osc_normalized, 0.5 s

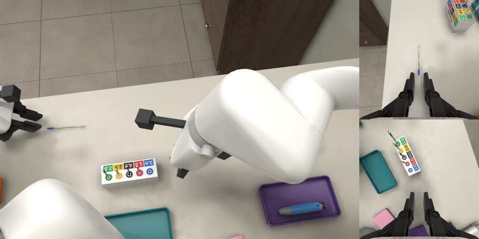R 297 146 147, 10 27 -96, 94 -33 0, 18. L 420 485 55, 1 -67 -74, -100 -2 0, 18. Camera 77 166 768, 42 -2 -91, -5 -100 0

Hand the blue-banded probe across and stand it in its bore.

[0.000, 0.000, 0.000, 0.000, 0.000, 0.000, 0.60, 0.007, -0.135, -0.128, 0.000, 0.000, 0.000, 0.60]
